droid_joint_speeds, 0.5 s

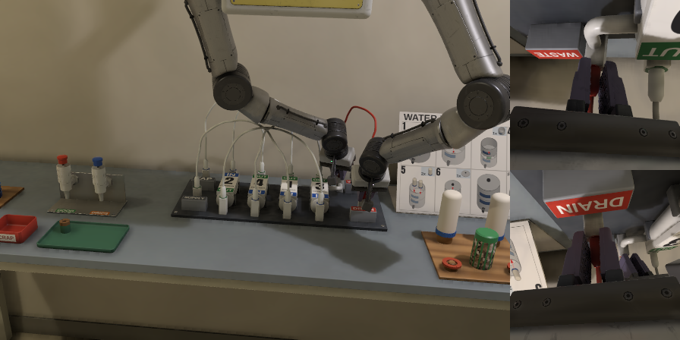R joints -29 30 -38 98 -31 -38 64, 172 -211 70, 52 5 -85, -9 100 0, 13. L joints 14 -7 -78 58 -19 -52 69, 318 -148 70, 50 -19 -85, 35 94 0, 13. Torso joints 633. Base. Camera -1172 -33 678, 92 9 -38, 11 -99 2

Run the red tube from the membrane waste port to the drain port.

[-0.01, 0.00, 0.00, 0.01, 0.00, 0.00, 0.00, 0.70, 0.00, 0.01, 0.00, 0.02, 0.00, -0.01, 0.00, 0.70, 0.000, 0.000, 0.000, 0.000]
